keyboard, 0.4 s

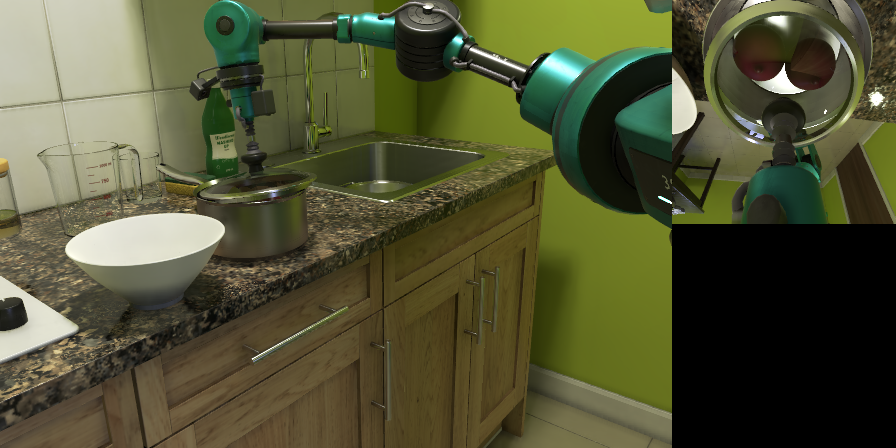R -131 175 867, 10 99 -10, 34 6 94, 0. Camera 323, -1 32 95, 100 3 0

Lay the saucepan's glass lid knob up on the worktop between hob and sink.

> d17 r33 w17 i1 e4 j1
